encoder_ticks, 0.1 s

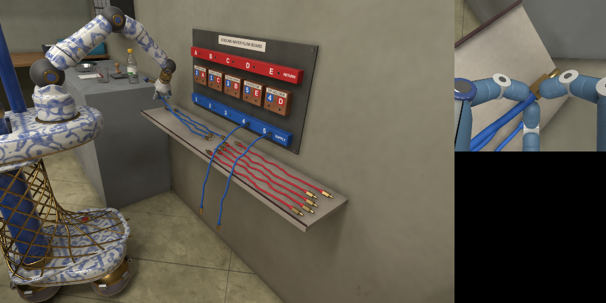R joints -4 49 1 88 -131 -51 121, 589 197 857, 2 60 -80, 87 39 31, 14, tips 0 -10 132, 16 9 130, -14 10 131. Torso joints 513. Base. Camera -50 -1236 1314, 56 69 -46, 79 -61 4
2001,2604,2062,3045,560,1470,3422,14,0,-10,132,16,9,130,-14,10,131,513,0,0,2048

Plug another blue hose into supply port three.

2044,2553,2083,3048,557,1399,3424,0,0,-4,128,12,7,128,-8,5,127,514,0,0,2048
